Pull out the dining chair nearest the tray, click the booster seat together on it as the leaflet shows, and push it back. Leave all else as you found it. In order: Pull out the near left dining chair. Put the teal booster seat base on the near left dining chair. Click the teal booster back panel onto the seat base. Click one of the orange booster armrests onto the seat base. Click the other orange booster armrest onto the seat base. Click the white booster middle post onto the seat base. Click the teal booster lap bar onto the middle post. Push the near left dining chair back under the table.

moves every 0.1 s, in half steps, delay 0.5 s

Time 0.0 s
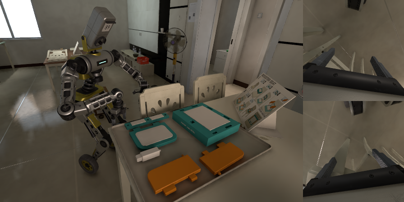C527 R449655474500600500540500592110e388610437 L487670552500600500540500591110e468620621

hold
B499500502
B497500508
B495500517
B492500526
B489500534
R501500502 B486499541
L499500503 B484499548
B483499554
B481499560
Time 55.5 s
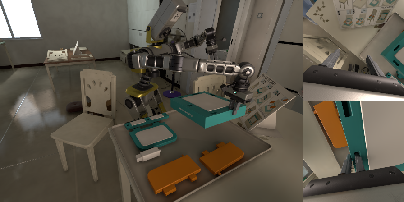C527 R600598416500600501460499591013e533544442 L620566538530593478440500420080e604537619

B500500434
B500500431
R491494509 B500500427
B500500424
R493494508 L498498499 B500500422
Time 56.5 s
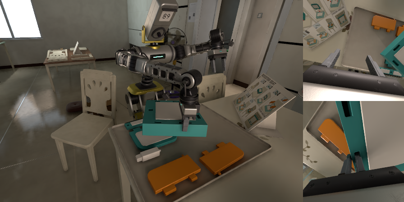C527 R532598384500600500506500600013e483543437 L605566484517593466410500455080e628537563

B500500415
B500500415
B500500416
B500500417
B500500418
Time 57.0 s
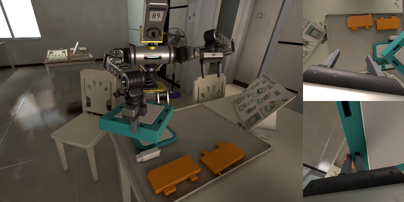C527 R481598382500600500537500593013e451543448 L581566454505593463401500486080e628537521

B500500419
B500500421
B500500424
B500500427
R504494509507500497500 B500500430
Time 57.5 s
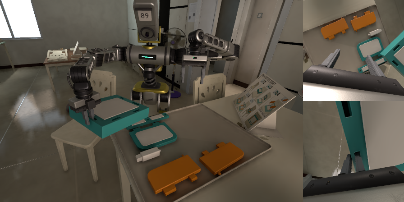C527 R431598397500600500565500576013e423543468 L548566432493593463402500518080e614537482

B500500433
L503500501 B500500437
B500500441
B500500445
B500500449
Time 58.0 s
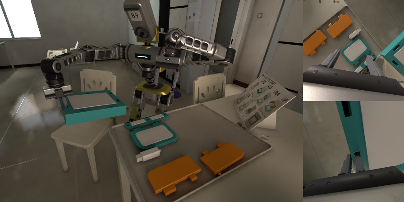C527 R391598423500600500584500554013e405543494 L514566423483593467411500546080e591537451

R507494507505500493500 B500500454
B500500459
B500500465
R510496507 B500500470
L503500500 B500500475
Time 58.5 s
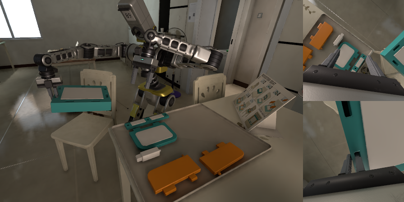C527 R366598452500600501595500533013e397543517 L485566423475593472425500566080e567537432

R508494506 B500500480
B500500486
R509494504503500492500 L503500500 B500500491
hold
hold
